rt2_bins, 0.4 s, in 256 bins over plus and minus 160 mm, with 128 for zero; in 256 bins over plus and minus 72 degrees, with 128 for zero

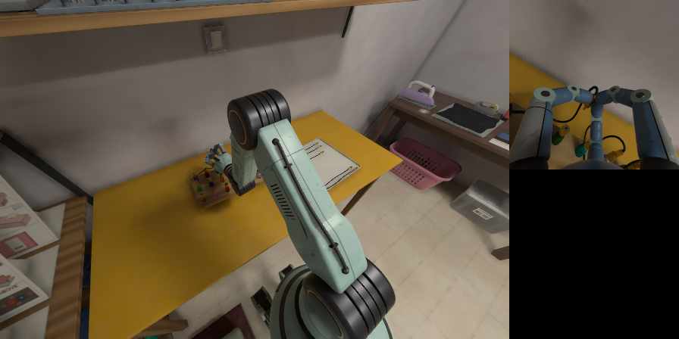R 635 -3 172, 100 4 -6, 5 -100 6, 4, tips 0 -11 131, 7 7 132, -4 7 131. Base. Head -34 49. Camera 38 166 713, 55 -37 -75, -56 -83 0

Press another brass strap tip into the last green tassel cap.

0 128 128 118 128 128 128 255 128 128 128 128 128 128 128 128 128 128 128 128 128 128
